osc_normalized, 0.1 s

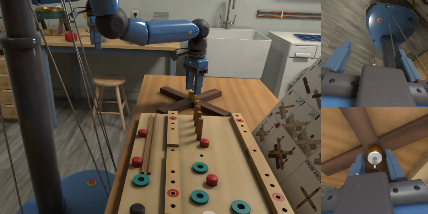R 461 -186 68, -1 -1 -100, 7 -100 0, 46. L 165 205 176, 0 0 -100, 0 -100 0, 94. Base. Camera -48 -1035 438, 36 83 -42, 92 -39 3

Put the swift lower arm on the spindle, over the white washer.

[-0.012, -0.015, 0.090, 0.000, 0.000, -0.028, 0.03, 0.000, 0.000, 0.000, 0.000, 0.000, 0.000, -1.00, 0.000, 0.000, 0.000]
